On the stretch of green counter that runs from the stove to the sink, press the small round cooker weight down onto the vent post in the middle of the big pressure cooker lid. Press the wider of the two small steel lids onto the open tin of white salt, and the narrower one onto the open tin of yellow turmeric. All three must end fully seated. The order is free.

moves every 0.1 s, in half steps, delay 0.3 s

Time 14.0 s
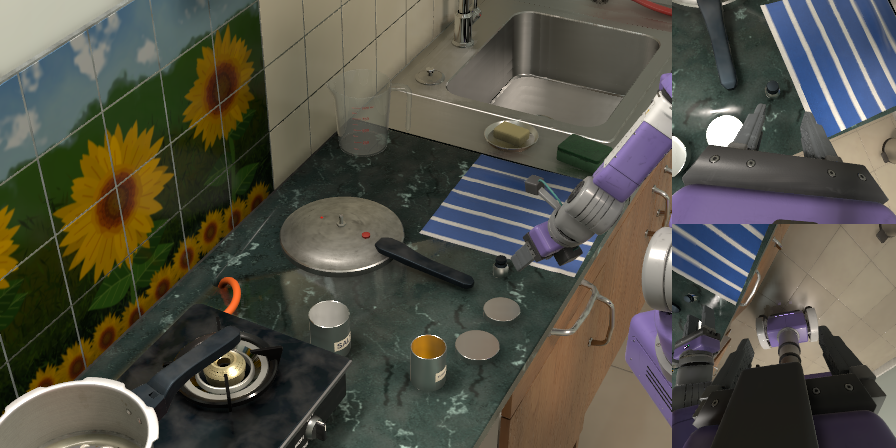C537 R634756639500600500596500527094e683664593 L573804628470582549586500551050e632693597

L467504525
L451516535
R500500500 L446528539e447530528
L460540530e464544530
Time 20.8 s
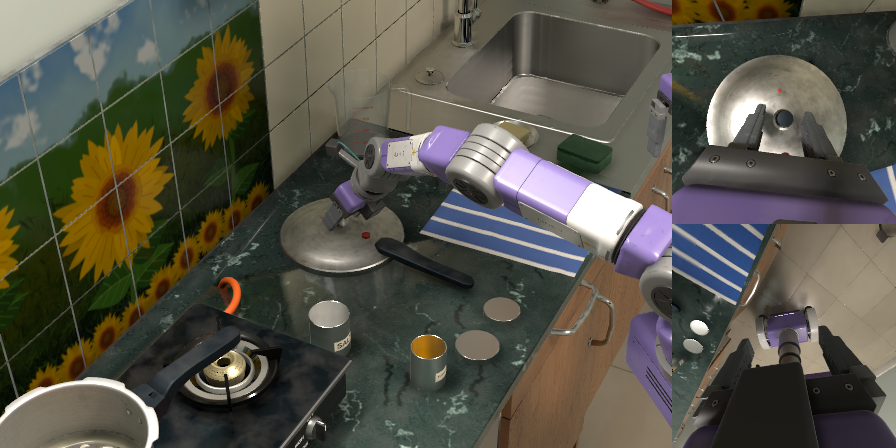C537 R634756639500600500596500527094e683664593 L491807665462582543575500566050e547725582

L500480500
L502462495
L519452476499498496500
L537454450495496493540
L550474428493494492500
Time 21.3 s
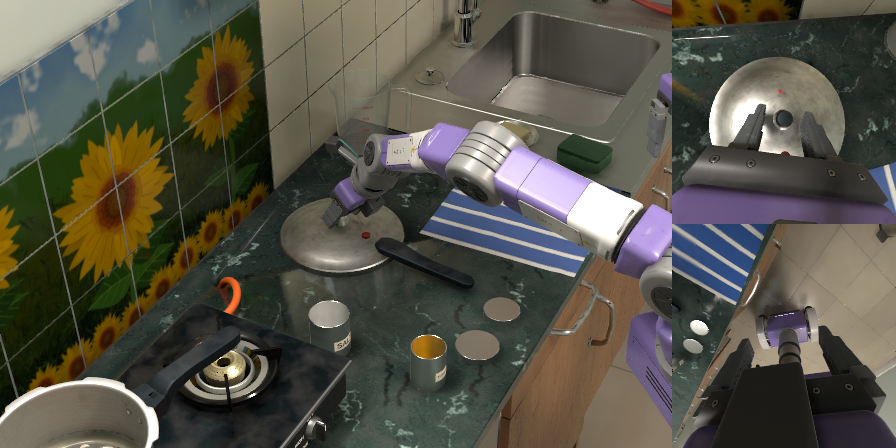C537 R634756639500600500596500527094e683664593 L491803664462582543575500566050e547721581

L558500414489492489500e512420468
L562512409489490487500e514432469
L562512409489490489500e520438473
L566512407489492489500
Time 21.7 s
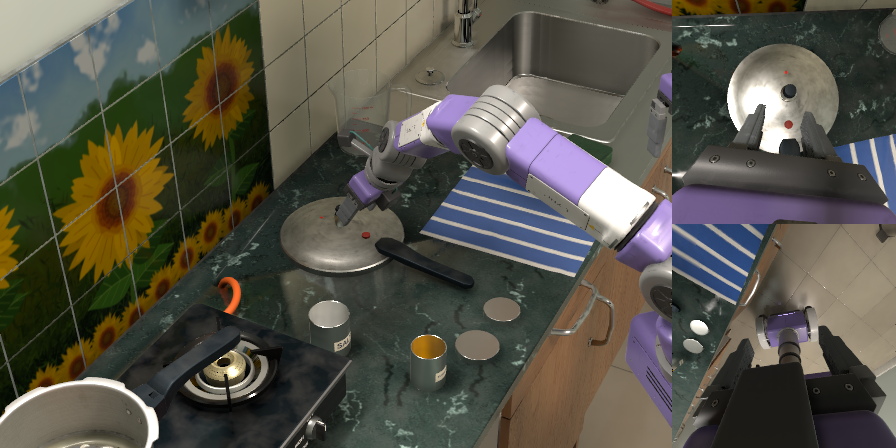C537 R634756639500600500596500527094e683664593 L500797653465585538573499569057e548706576

L566512409489492489500
L565512410489492487500
L565512410489492487500
L564512408489492489500
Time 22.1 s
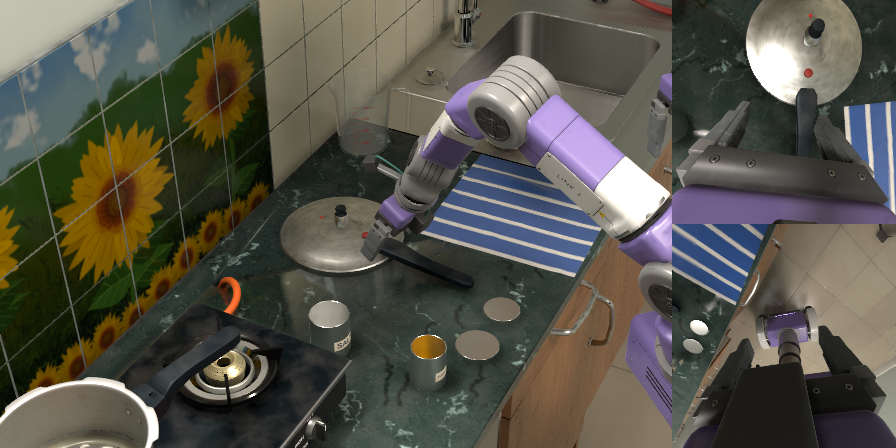C537 R634756639500600500596500527094e683664593 L514799633469590530568499574090e553692570

L564512408489490489500
L565512410489490489500e521470488
L565514410489492489500e520474490
L560514416489492489500e522480496
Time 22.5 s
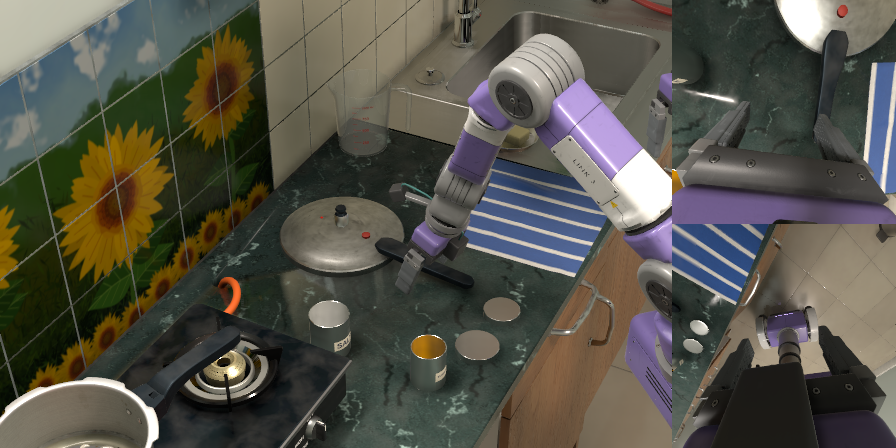C537 R634756639500600500596500527094e683664593 L529801611477595520562498578090e561680567

L556514421489492489500
L545520436493494492500
L532526454496496495500
L516528475497498497500
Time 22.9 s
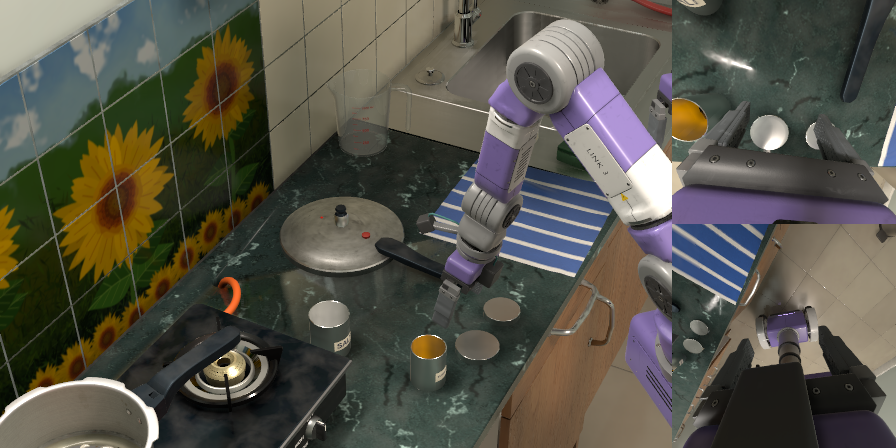C537 R634756639500600500596500527094e683664593 L541803595482598513558499582090e564676565

L506522493
L503512501
hold
hold
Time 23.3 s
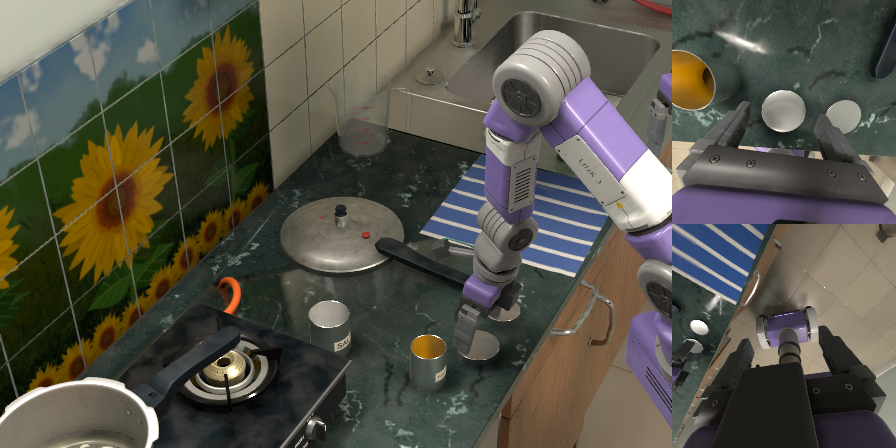C537 R634756639500600500596500527094e683664593 L546809587485598510556500583090e560678561

L500512500
L500524500
L500528500
L498526501500500500477
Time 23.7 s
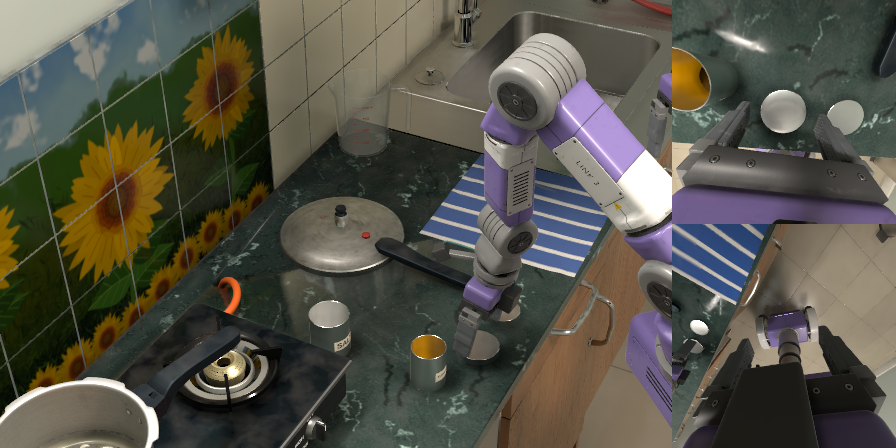C537 R634756639500600500596500527094e683664593 L547810587485598510556500583090e557680562

L500522500
L500516500
hold
hold
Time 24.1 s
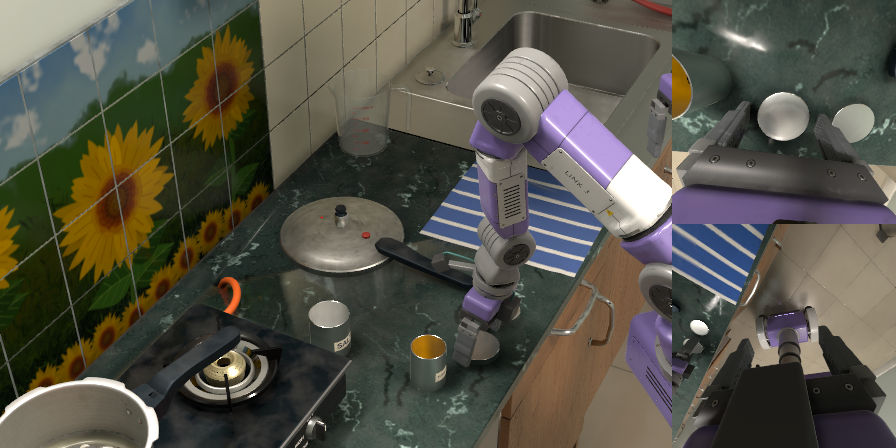C537 R634756639500600500596500527094e683664593 L547816587485599509556500583090e552686562

hold
hold
L500500500500500500494
hold
hold
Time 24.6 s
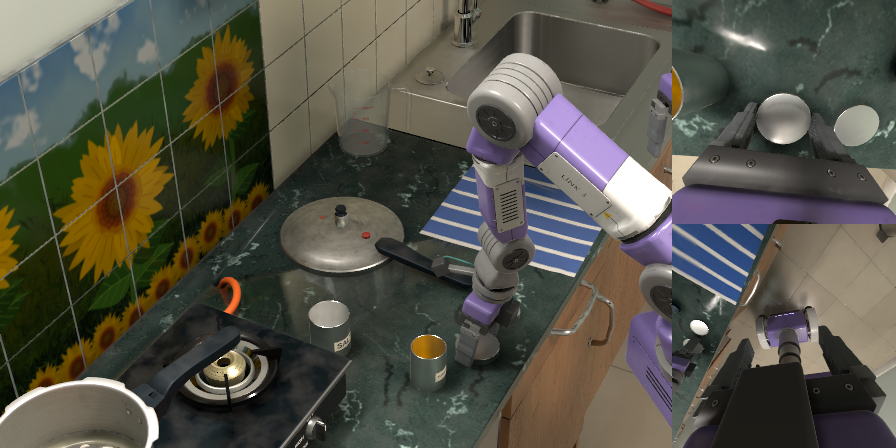C537 R634756639500600500596500527094e683664593 L547817587485598509556500583072e552687562

L497482499
L493464498e534462500
L492458501e542458504
L494464500e539466507
L493470498
L491470499
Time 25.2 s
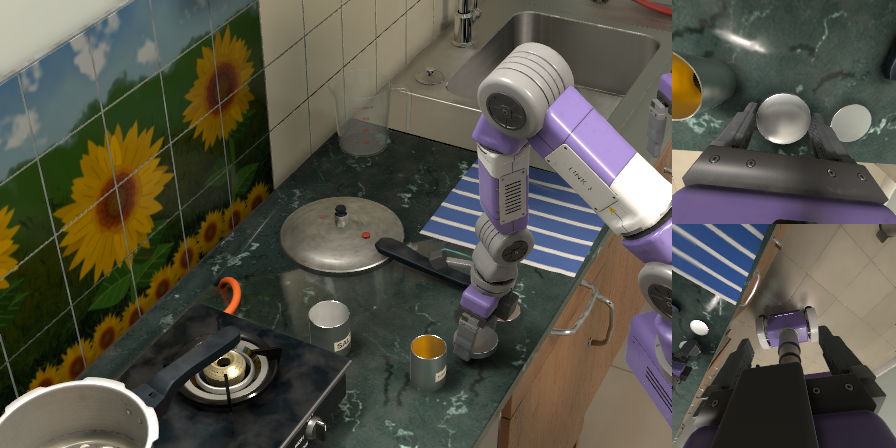C537 R634756639500600500596500527094e683664593 L546812587485598510556500583072e555683562

L491470503e533476503
L487466505503498501500e492482450
L472454500500498500500e470484413
L454442498
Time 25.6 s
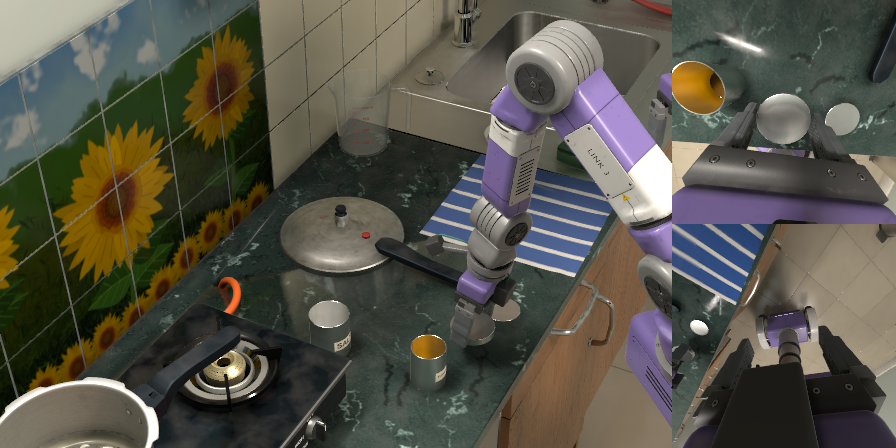C537 R634756639500600500596500527094e683664593 L544805587486598510556500583072e564676564

L446442503499498498500
L426450506499496498500
L407462507500494500500
L395478505500492500500
